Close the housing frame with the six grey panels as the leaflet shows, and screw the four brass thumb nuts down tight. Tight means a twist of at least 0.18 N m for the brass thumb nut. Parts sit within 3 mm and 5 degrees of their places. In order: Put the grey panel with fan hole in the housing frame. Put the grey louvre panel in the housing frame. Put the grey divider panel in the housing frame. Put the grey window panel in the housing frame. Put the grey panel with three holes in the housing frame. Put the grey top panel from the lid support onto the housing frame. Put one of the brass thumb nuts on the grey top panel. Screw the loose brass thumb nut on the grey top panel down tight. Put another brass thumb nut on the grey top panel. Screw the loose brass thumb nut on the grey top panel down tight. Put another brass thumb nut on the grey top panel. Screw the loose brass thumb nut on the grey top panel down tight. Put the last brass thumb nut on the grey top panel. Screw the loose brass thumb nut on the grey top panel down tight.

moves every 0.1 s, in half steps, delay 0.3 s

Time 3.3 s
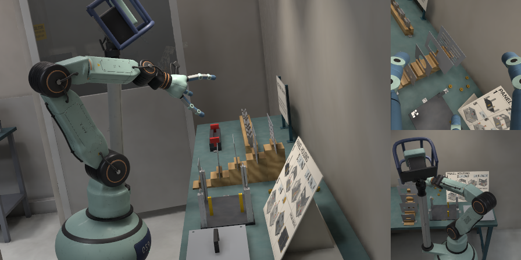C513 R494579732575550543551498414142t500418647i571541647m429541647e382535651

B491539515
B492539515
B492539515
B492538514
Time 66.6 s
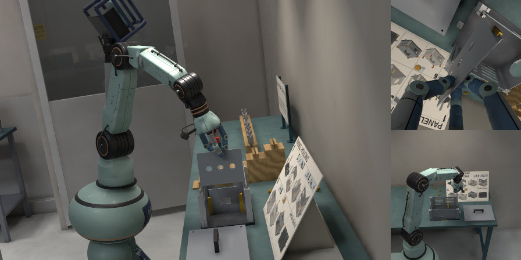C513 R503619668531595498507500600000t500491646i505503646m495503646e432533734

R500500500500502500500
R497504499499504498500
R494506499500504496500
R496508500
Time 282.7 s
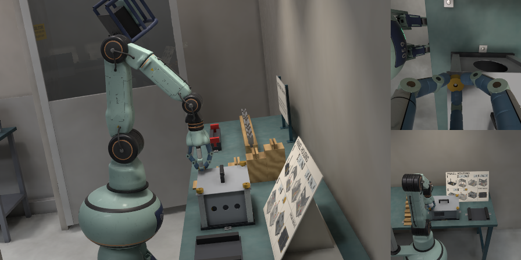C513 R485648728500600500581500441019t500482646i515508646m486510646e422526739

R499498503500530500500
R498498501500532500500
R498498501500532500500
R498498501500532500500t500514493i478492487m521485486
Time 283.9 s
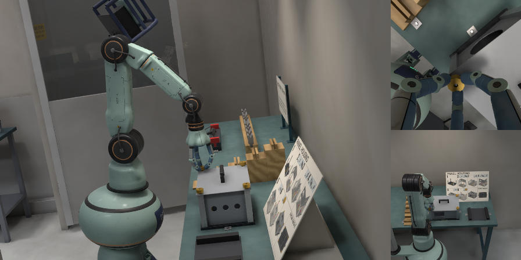C513 R485648728499600500524500403019t500483646i516507646m487511646e422526739

R498498501500524500500
R498498501500516500500i475498487m519480485
R498498501500512500500
R498498501500510500500
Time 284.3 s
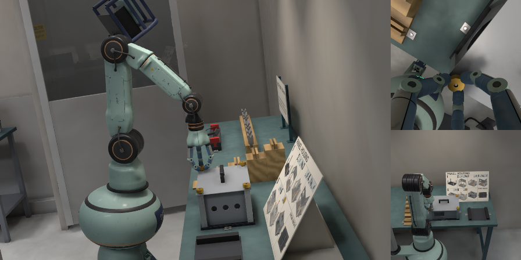C513 R485648728500600500501500400019t500483645i516507646m487512646e422526739

R499498503500510500500i474499487m517479486
R499498503500510500500
R498498501500512500500
R498498501500512500500t501513494i473499487m517478486
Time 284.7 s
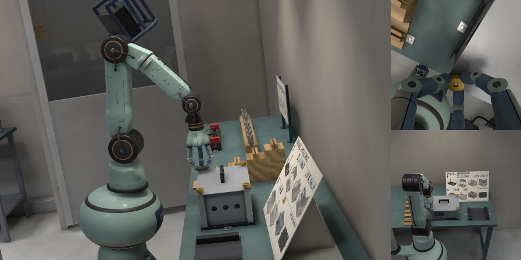C513 R485648728500600500492500400019t500483645i516507646m488512646e422526739

R498498501500510500500t501513494i472499486
R499498503500510500500t501513493i477493487m516478485
R500500504500512500500t501514493i481489488
R499500503500512500500
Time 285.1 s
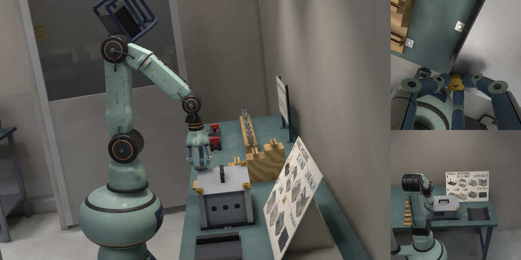C513 R485648728500600500484500401018t500483646i511514646m488512646e422526739

R499498503500512500500t501514493i482488488m515478486
R500498504500512500500
R500498504500512500500
R500498504500510500500i482488488m514477486
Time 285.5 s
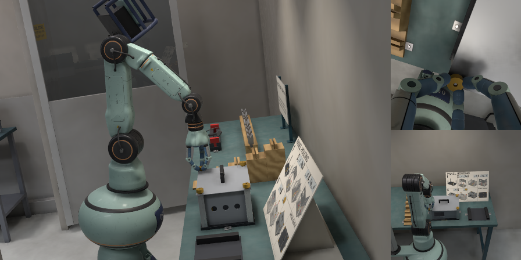C513 R484648728500600500476500403018t500482646i511513646m489512646e422526739

R500498504500510500500
R500498504500512500500
R502500503500512500500
R502500503500512500500t501515492i481487488
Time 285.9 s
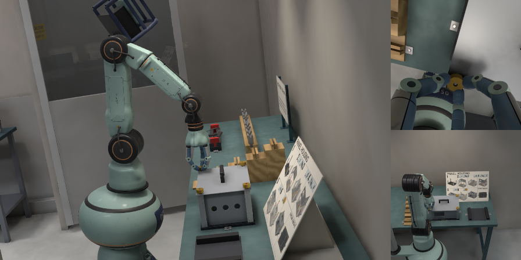C513 R484648728500600500469500405018t500482646i512513646m489511646e422526739

R503498505500512500500
R503498505500512500500
R503500505500512500500t501516492i481488488m512477486
R503500505500512500500
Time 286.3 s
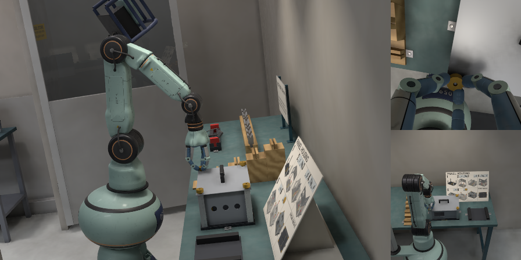C513 R484648728500600500461500408018t500481646i512511646m490511645e422526739

R503498505500512500500
R503498505500512500500t501516492i481488488m511476487
R501500502500498500500
hold
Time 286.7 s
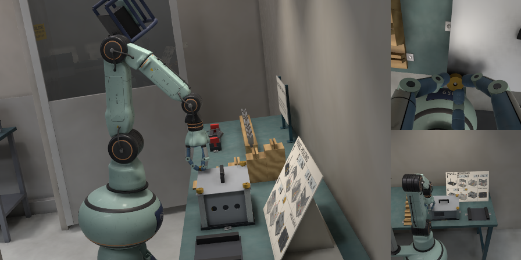C513 R484648728500600500454500411018t500481646i513511646m490511645e422526739

hold
hold
Rt501517492i482488489m510476488
R501500502500500500500
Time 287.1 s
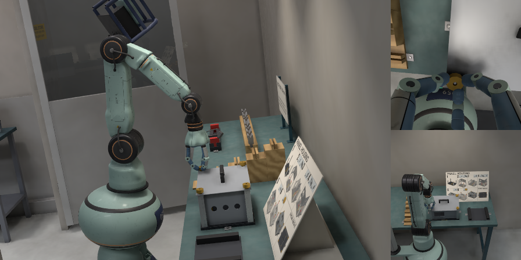C513 R484648728500600500454500411018t500481646i513510646m490510645e422526739

hold
R501500502
hold
Rt501515493i484490491m511483490
Rt500506498i493496497m505494497
Rt500499500i501500500m499500500
Rt500497500i502501500m497501500
Rt500495500i503502500m495501500
Rt500491500i509504500m488503500
Rt500495500m486503501
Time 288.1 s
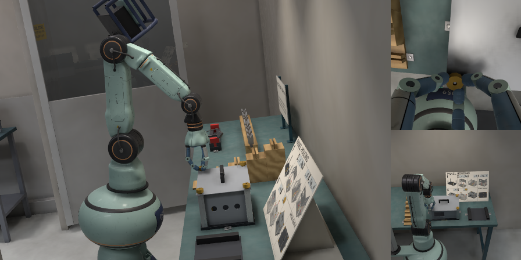C513 R484648728500600500454500411020t500480647i515511646m490512646e422526739

Ri506502500m491502501
Rm496500501
hold
hold
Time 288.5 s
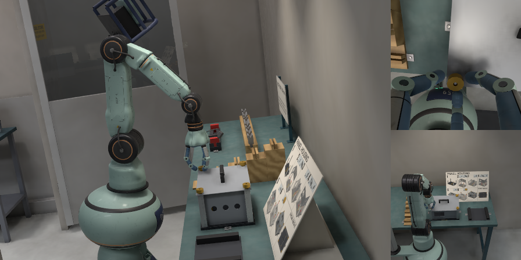C513 R484648728500600500454500411037t500472647i522514646m480514646e422526739

R500486500t500499500i501500500
R501470502t500498500i502501500m498501500
R501452502
R500440500t500497500i503501500m497502500
R500434500m498501500
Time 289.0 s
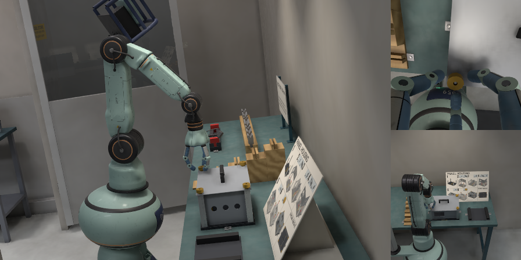C513 R484646728500600500454500411041t500472646i524514646m476514647e421526739

R500434500t500498500i502501500m498501500
R500444500
R502458499t500499500i501501500
R502470499
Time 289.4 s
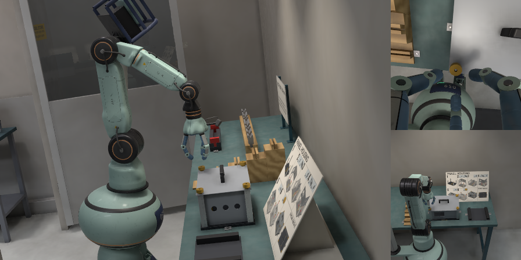C513 R484634728500600500454500411047t500469647i527516646m473516647e412526741

R500480500
R500490500
hold
hold
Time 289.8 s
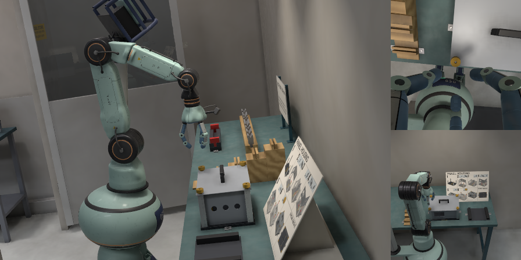C513 R484624728500600500454500411049t500467647i528516647m472516647e406526742

hold
hold
hold
hold
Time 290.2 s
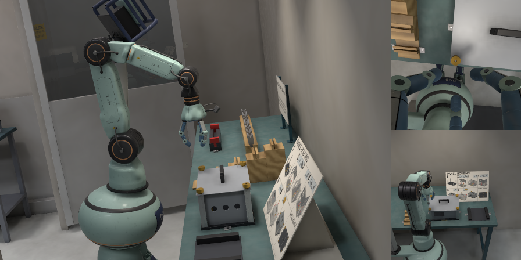C513 R484623728500600500454500411049t500467647i528517647m472516647e406526742

hold
hold
hold
hold
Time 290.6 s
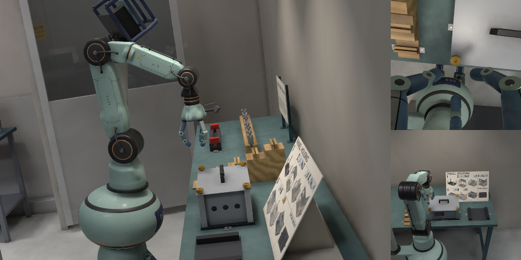C513 R484623728500600500454500411049t500467647i528517647m472516647e406526742

hold
hold
hold
hold
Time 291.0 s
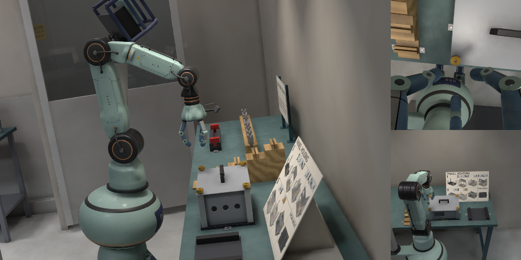C513 R484623728500600500454500411049t500467647i528517647m472516647e406526742

done
